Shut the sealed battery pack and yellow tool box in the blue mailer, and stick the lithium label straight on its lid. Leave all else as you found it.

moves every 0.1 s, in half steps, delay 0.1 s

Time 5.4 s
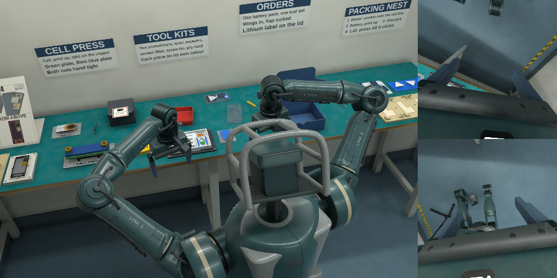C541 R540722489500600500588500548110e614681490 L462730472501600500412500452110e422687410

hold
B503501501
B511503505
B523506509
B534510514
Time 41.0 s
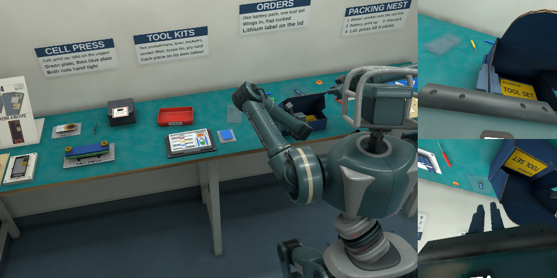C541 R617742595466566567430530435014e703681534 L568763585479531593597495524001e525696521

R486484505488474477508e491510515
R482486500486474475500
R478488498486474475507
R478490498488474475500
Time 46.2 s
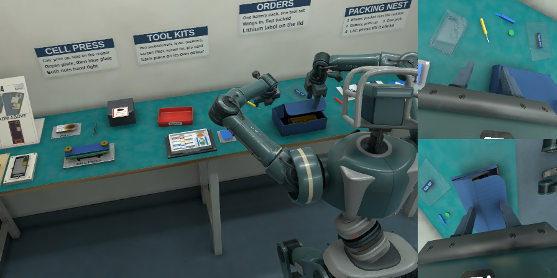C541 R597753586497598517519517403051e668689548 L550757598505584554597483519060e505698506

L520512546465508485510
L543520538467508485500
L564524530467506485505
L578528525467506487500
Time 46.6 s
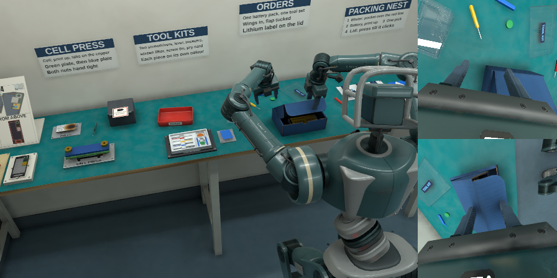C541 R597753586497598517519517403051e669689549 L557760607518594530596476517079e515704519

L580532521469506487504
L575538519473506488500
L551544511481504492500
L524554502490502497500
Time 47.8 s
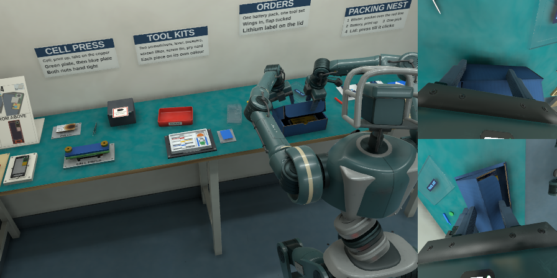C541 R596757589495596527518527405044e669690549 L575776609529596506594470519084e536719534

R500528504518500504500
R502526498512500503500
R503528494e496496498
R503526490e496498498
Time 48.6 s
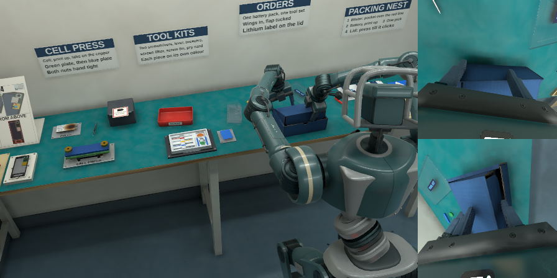C541 R597767586493593537518538409060e669688548 L575776609529596506594471519084e536719534

R501514484
R501518486500500500500
R501524488
R501532490
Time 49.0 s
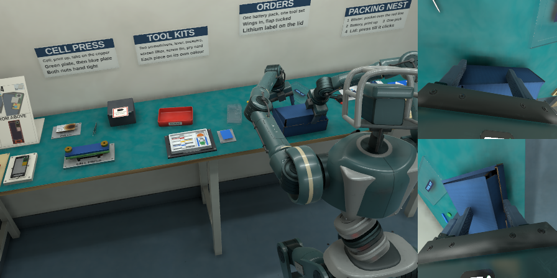C541 R598768583492592538518538409064e670688547 L575776608529596506594471519084e536719534

R501540494
R500550496498500498503
R500552498
hold
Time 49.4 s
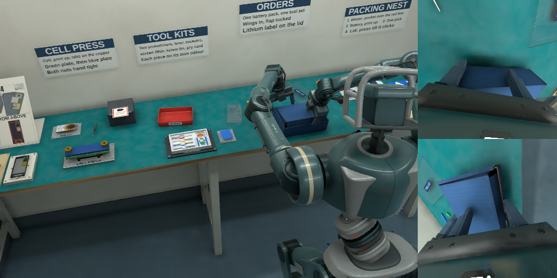C541 R598768582492592537518538409065e670688547 L575775608528596506594471519084e536719534

hold
R497550508
hold
hold
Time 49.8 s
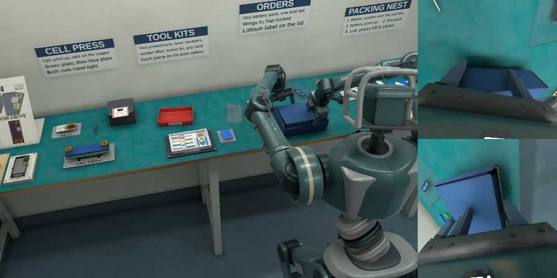C541 R598768581492593536518537409065e671688548 L575775608528596506594471519084e536719534

hold
hold
hold
L497506508
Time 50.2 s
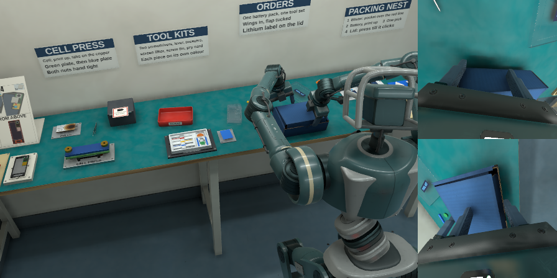C541 R598769581492593536518536409065e671688548 L575775608528596506594471519084e536719534

L495508510
hold
hold
L500506504
hold
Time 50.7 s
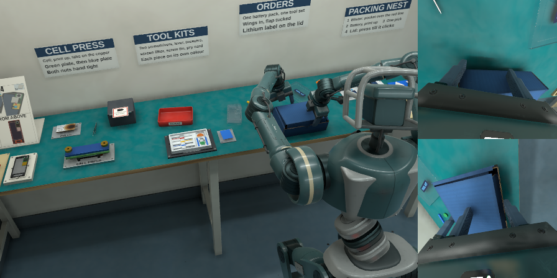C541 R598769581492593535518536409065e671688548 L575776609528596506594471519084e537719534

R497546510
R497536512
R499524514
R499514516
R499504514
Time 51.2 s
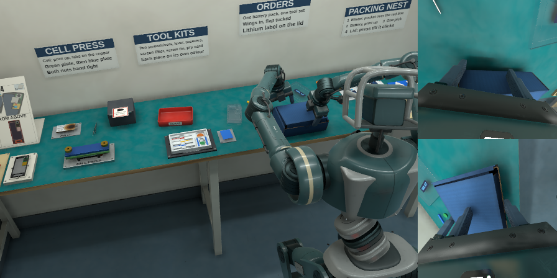C541 R598768581492593535519536408066e671688548 L575776609528596506594471519084e537719534

R499498510
R500494502
R501494492
R502496482
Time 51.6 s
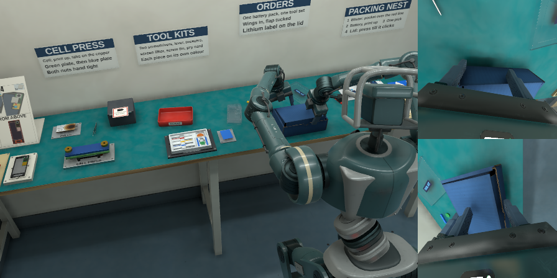C541 R598768583493593536518537409067e670688548 L575776609529596506594471519084e536719534

R504500478
R504502480
R503502488
hold
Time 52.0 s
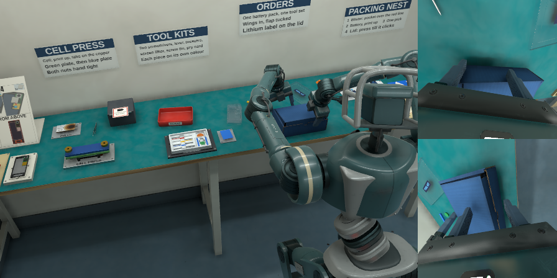C541 R599767579493593537518538409067e671686546 L575776609529596506594471519084e537719534

hold
hold
hold
R500514502e494500499
R500526502
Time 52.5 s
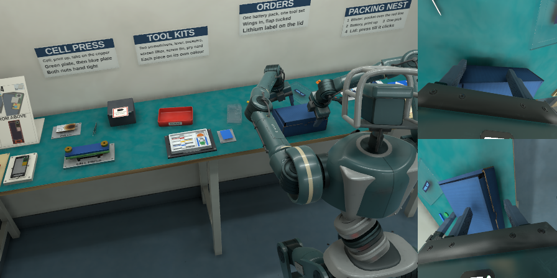C541 R599767578493593537518538409067e671686546 L575776609529596506594471519084e537719534

R502530502
R502528502
R502524502
R502518502
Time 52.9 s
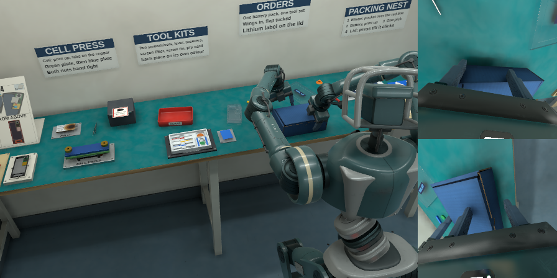C541 R599773579493593537518538409067e670687547 L575776609529596506594471519084e537719534

R502514502
hold
hold
R502484498 L497486506
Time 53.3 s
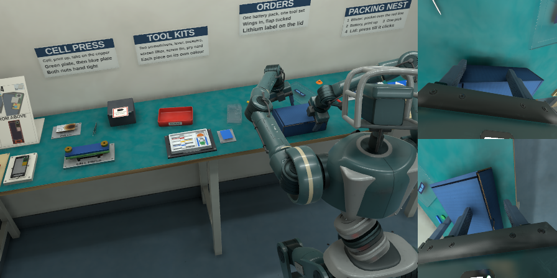C541 R599773579492592538518539410067e669688547 L575776609529596506594471519084e537719534

R504456498498500500493 L497468510
R502428518504496504500 L499456512
R498418542511490509489 L497454508500500502460
R498420564515484511500e537488489 L483448484499500508500
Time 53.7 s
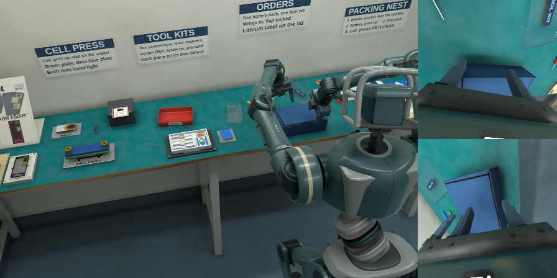C541 R599763581490591540519541411056e673685546 L574770611529596506594471519083e539718535

R497424578521482514489 L468440455497500514460
R498440584525482514500 L454446430497498516460e428432455
R498458588527482514487 L451460417497500514460
R498482592527482514500 L448472411497500512460
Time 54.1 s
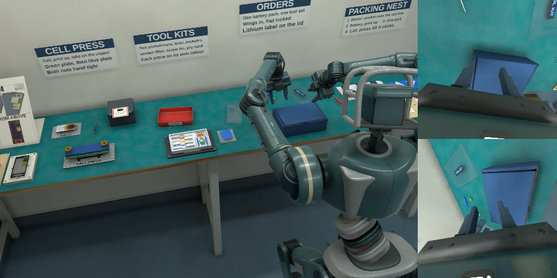C541 R599749597475582551525556421036e681684544 L567758600519598504596480520047e531707530

R498498592529482515496 L446476409497500510460
R498512592529482515500 L446480407495500510466
R496520590529482515500e508542523 L448482409495500510500
R498528592531482513500 L448482409495500508500
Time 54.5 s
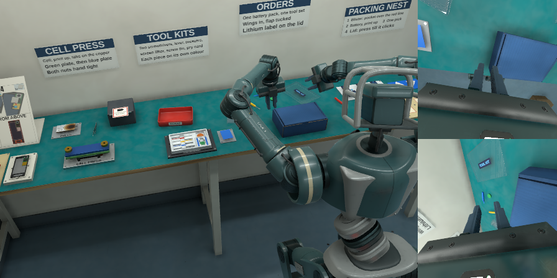C541 R598748617459567562527573438028e685691548 L556753581511599503597488519011e515699516

R498528590531484513500 L446482409497500508500
R498526588531484515500 L446480409497500510500
R496520586531484513500 L450480411495500510500e456490428
R499510580529488513500 L457480424495500510500
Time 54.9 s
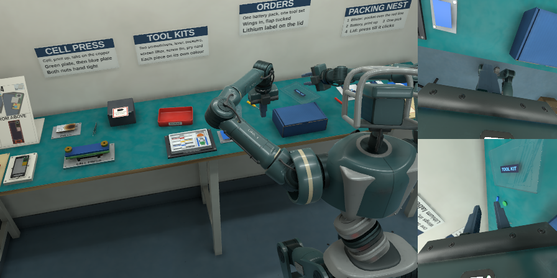C541 R597754636446548569526587459028e685703554 L545749562505600502598495520000e502696500

R498502570525490510500 L463482438497500508500
R500500542515494507500 L477490464
hold
hold
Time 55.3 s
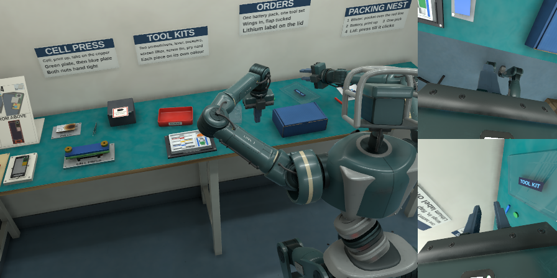C541 R597754647439534571522594474028e684716558 L539746552500600501598500520000e496695489

R500500500
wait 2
L502498498
L502496496
hold
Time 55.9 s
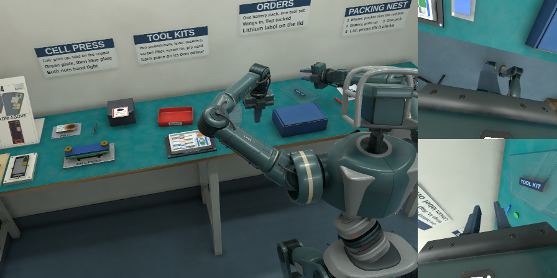C541 R597754647439534571522594474028e684717558 L539746552500600500598500520000e496695489

hold
hold
B500501501
B501503502
B502506504
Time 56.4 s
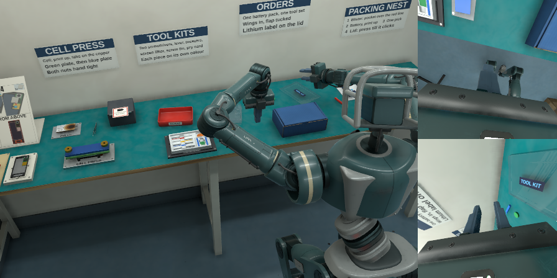C541 R596754647439534571522594474028e684717558 L539746551500600500598500520000e496695489

B503510507
B504513510
B505516513
B506520515
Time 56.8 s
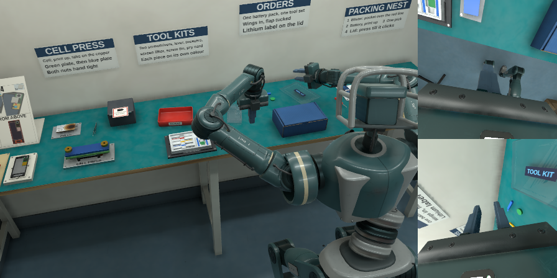C541 R587754647437534570523594474028e678717560 L532746550500600500598500522000e492695487

B507523518
B508526520
B508528522
B509531523
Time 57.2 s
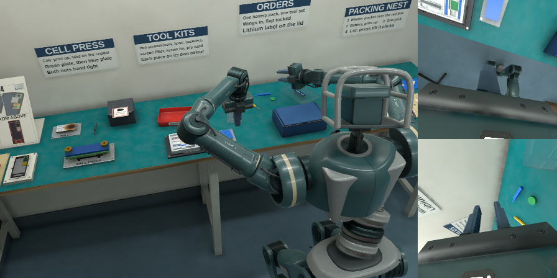C541 R567754646433534566524594475028e663717564 L517746546500600500596500527000e481695482

B509533525
B510535527
B511536528
B511538529
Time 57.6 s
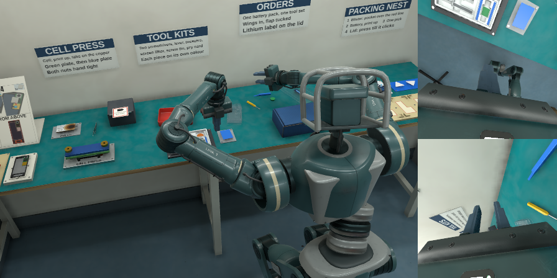C541 R538754643429534561526594477028e641717568 L496746539500600500594500535000e465695473

B511539530
B511540531
B512541531
B512541531
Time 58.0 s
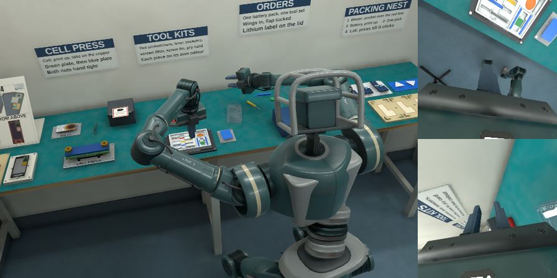C541 R505754637423534554528594480028e615717571 L472746529500600500590500543000e448695460

B512541531
B511541531
B511540530
B511538530
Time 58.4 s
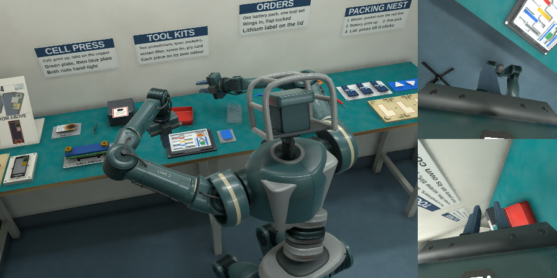C541 R471754627419534547529594482028e587717571 L448746517500600500586500551000e430695446

B511537529
B510535527
B510534526
B509532524
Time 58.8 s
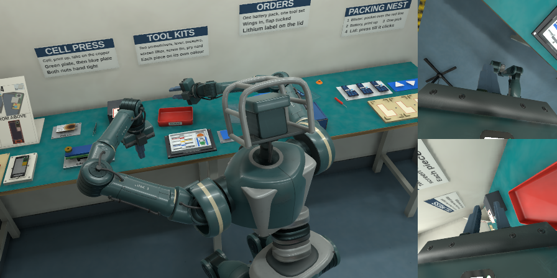C541 R442754615415534540531594485028e561717569 L428746504500600500582500558000e416695432

B509529522
B508526520
B507523518
B506521516
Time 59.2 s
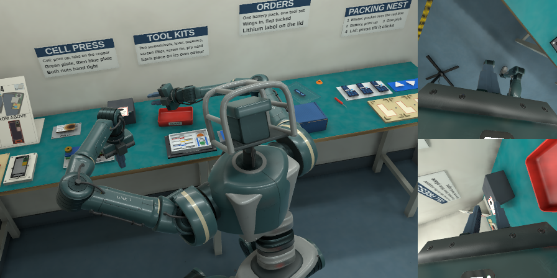C541 R420754605413534535532594487028e541717566 L413746493500600500578500563000e405695419

B505518514
B504514511
B503511509
B502507506
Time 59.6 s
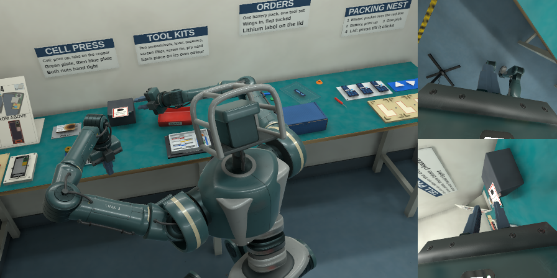C541 R407754598412534531532594488028e528717564 L405746485500600500575500566000e399695411

B502504503
hold
hold
hold
